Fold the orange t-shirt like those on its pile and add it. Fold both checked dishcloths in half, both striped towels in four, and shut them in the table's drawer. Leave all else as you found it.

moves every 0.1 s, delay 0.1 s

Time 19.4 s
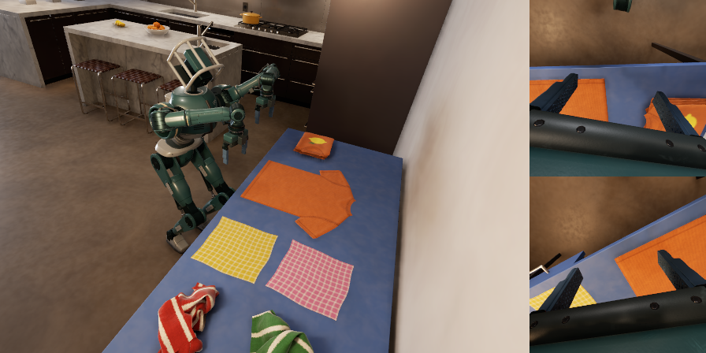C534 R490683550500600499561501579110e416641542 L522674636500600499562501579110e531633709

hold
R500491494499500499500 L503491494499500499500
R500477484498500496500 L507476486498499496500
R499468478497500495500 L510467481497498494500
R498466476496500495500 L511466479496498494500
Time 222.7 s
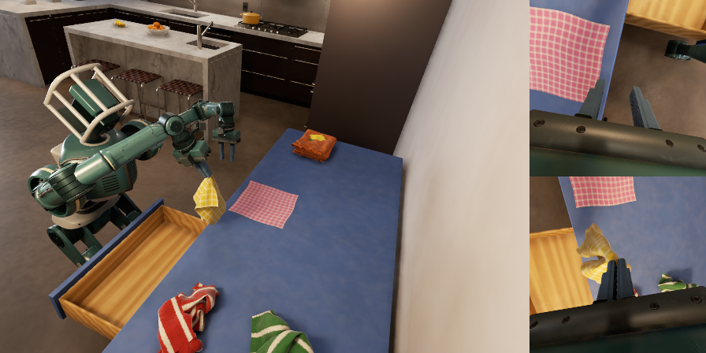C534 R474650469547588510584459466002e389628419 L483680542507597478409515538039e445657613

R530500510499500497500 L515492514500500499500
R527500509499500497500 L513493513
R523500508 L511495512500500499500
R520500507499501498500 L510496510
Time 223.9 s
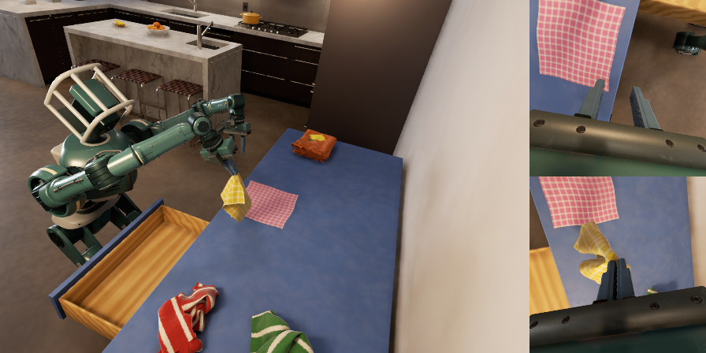C534 R494650475552585508582453466002e403631437 L493675551509597478409517538039e445658614

hold
hold
hold
hold
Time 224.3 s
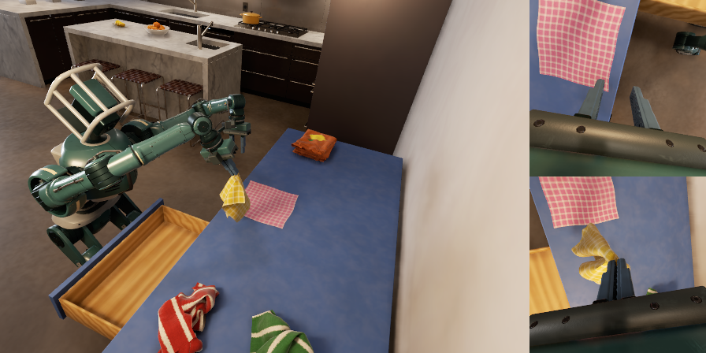C534 R494650475552585508582453466002e403631437 L493675551509597478409517538039e445658614

hold
hold
hold
hold
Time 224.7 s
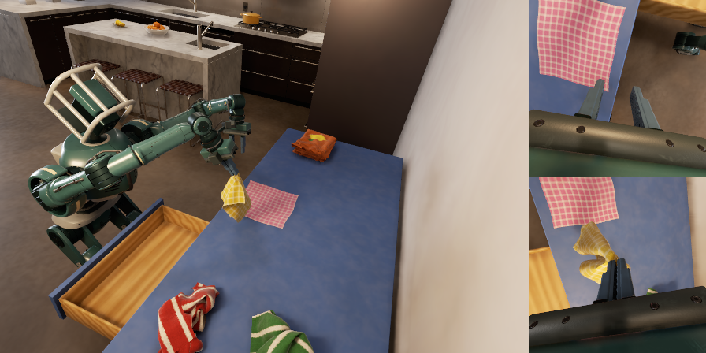C534 R494650475552585508582453466002e403631437 L493675551509597478409517538039e445658614

hold
hold
hold
hold
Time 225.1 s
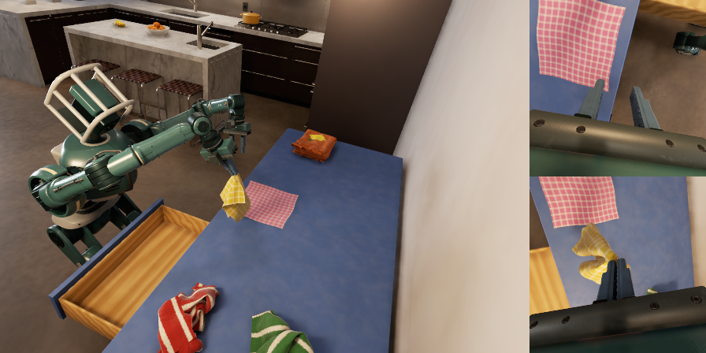C534 R494650475552585508582453466002e403631437 L493675551509597478409517538039e445658614

hold
hold
hold
hold
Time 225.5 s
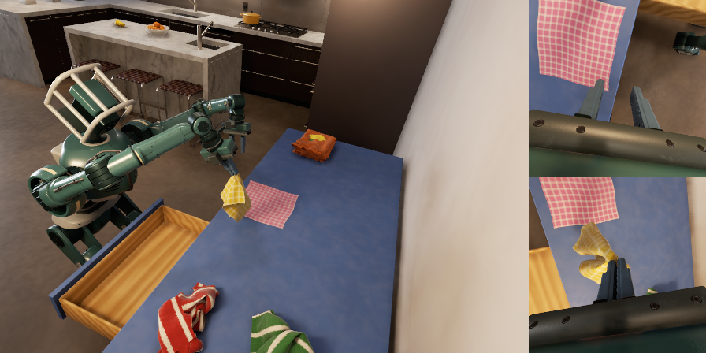C534 R494650475552585508582453466002e403631437 L493675551509597478409517538039e445658614

hold
hold
hold
hold
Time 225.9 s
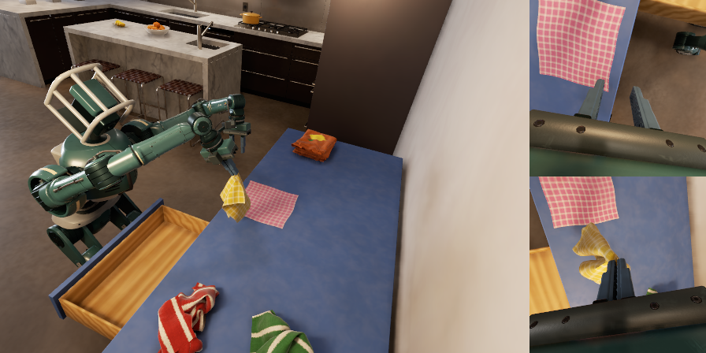C534 R494650475552585508582453466002e403631437 L493675551509597478409517538039e445658614

hold
hold
hold
hold
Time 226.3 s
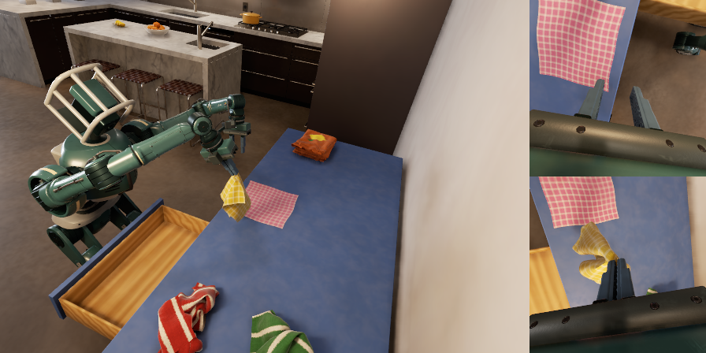C534 R494650475552585508582453466002e403631437 L493675551509597478409517538039e445658614

hold
hold
hold
hold
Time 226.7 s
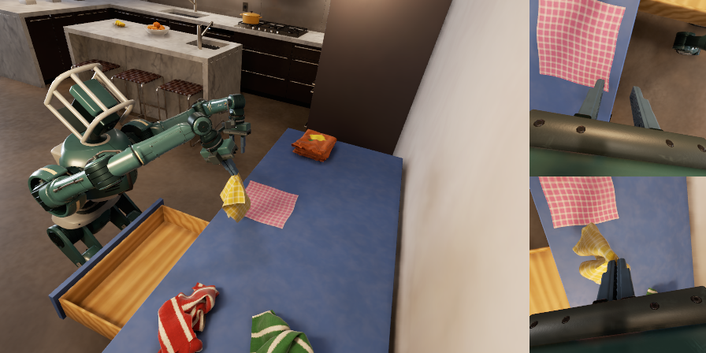C534 R494650475552585508582453466002e403631437 L493675551509597478409517538039e445658614

hold
hold
hold
R501500498497498500500
R503500496495496500500
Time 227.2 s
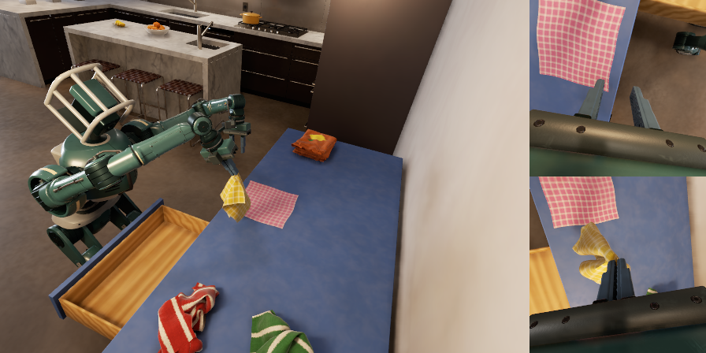C534 R494650475552585508582453467002e403631437 L493675551509597478409517538039e445658614

R504500494493494500500
R505501493492492499500
R506501491490491499500
R507501489489490499500
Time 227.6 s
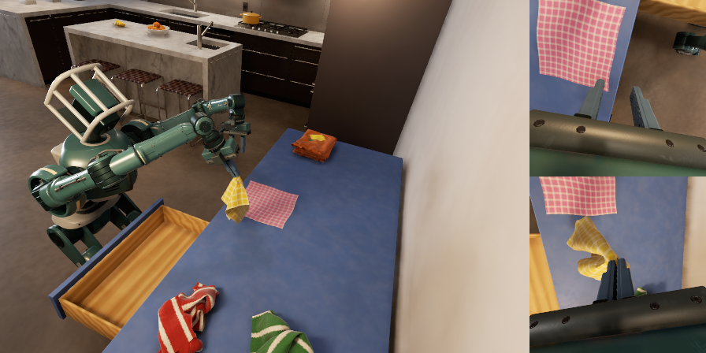C534 R495650472552585504584450481002e404632439 L493675551509597478409517538039e445658614

R508501489487488499500
R509501487486487500500
R509501487486487500500
R509501488486487499500
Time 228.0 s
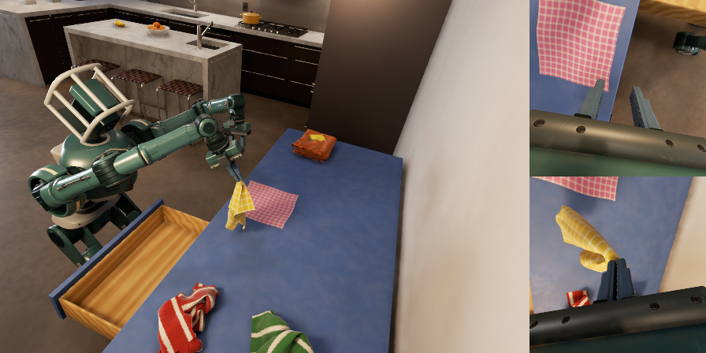C534 R499651466551586496586449507002e406633442 L493675551509597478409517538039e445658614

R509501487485487499500
R509501487485487499500
R509501488486487499500
R509500487486487499500
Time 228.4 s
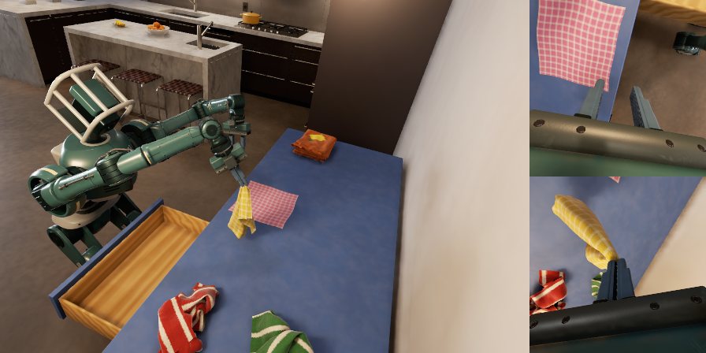C534 R503651461553584488581453535002e407634445 L493675551509597478409517538039e445658614

R509500487486487499500
R509501488486487499500
R509501488486487499500
R509500487486487500500
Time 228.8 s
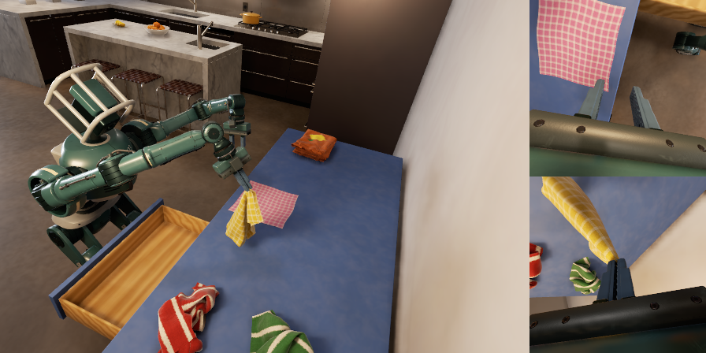C534 R506651455557580481572463559002e408635445 L493675551509597478409517538039e445658614

R510500487486487499500
R509500489486487499500
R508500489487488499500
R508500490488489499500
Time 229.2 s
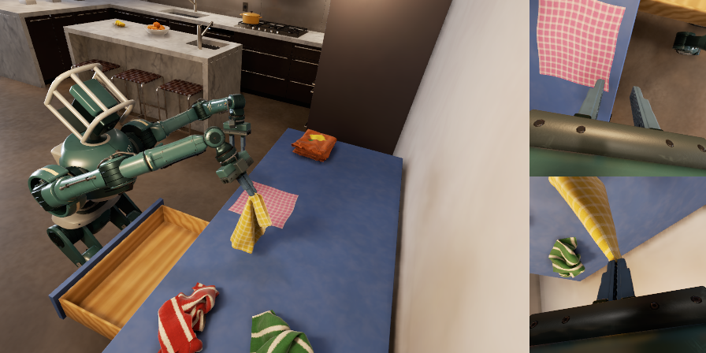C534 R510651450561575476558478578002e408636445 L493675551509597478409517538039e445658614

R507500491490491500500
R506500493491492500500
R505500495493494499500
R503500495495495499500
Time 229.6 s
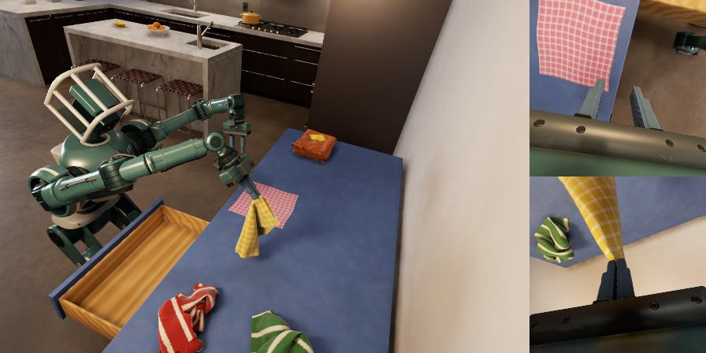C534 R513651446564572473547491588002e409637443 L493675551509597478409517538039e445658614

R502500497497497500500
hold
hold
hold
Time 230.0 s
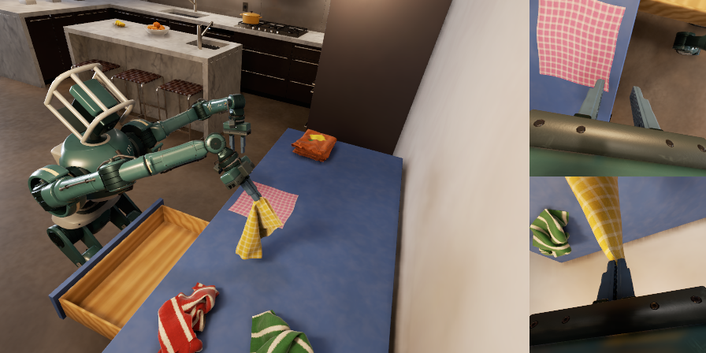C534 R514651445565571473544494590002e409638442 L493675551509597478409517538039e445658614

hold
hold
hold
hold
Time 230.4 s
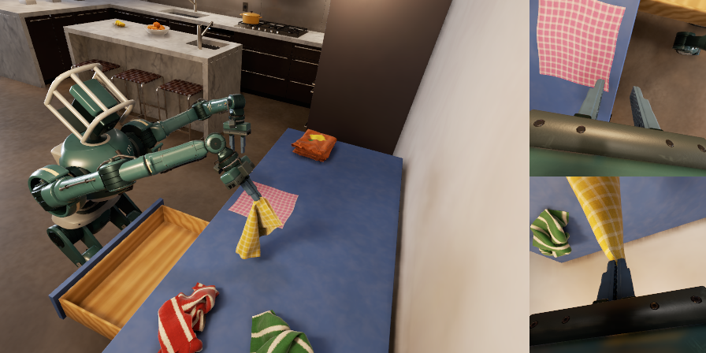C534 R514651445565571473544494590002e409638442 L493675551509597478409517538039e445658614

hold
hold
hold
hold
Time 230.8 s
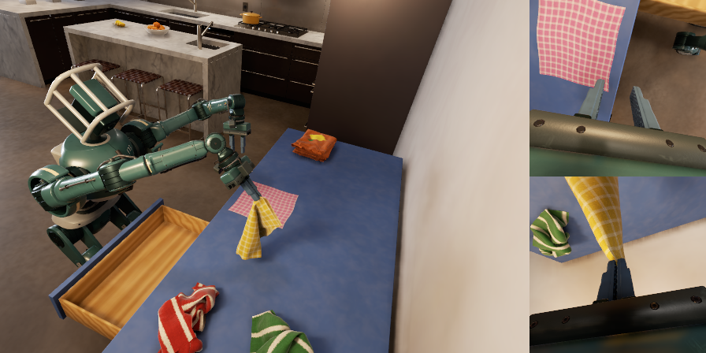C534 R514651445565571473544494590002e409638443 L493675551509597478409517538039e445658614

hold
hold
hold
hold
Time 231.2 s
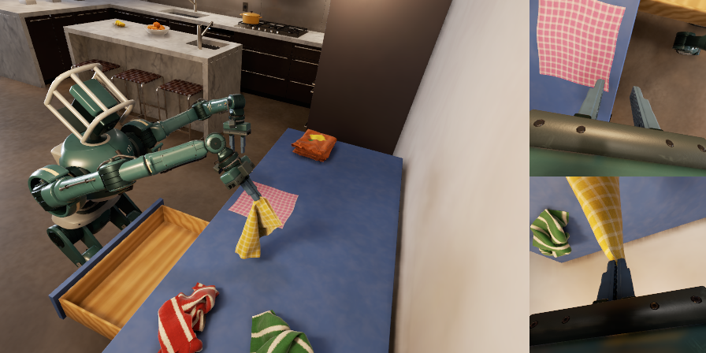C534 R514651445565571473544494590002e409638443 L493675551509597478409517538039e445658614

hold
hold
hold
hold
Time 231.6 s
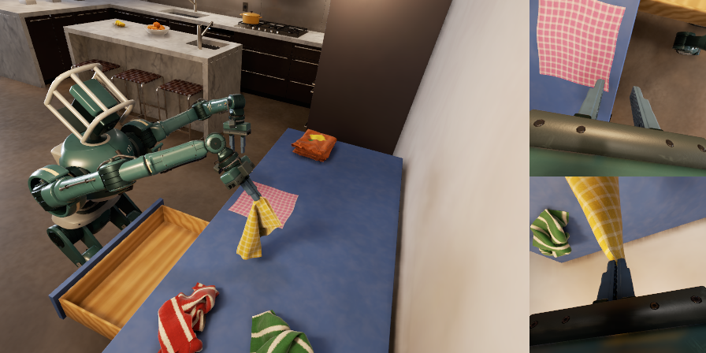C534 R514651445565571473544494590002e409638443 L493675551509597478409517538039e445658614

hold
hold
hold
hold
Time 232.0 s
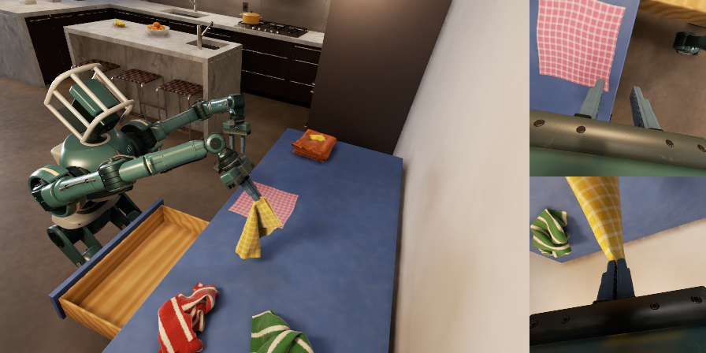C534 R514651445565571473544494590002e409638443 L493675551509597478409517538039e445658614

R499507500
R499514501
R498520501500500501500
R497524502501500502500
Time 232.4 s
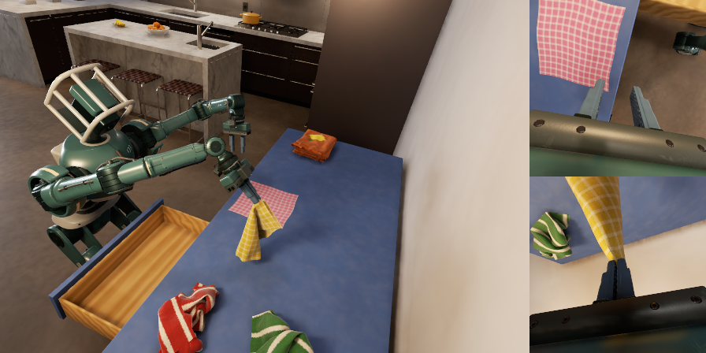C534 R514656445565571473544494590002e408638440 L493675551509597478409517538039e445658614

R494528502501499503500
R490531503501499505500
R482532506501499506500e494500484
R475532510502499507500
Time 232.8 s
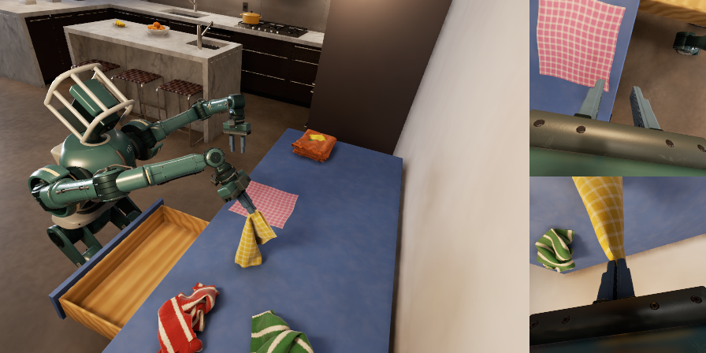C534 R510668446561575475543495590002e407640434 L493675551509597478409517538039e445658614

R472531511502499508500
R471531511502498508500
R472532511501498508500
R473531510501498507500
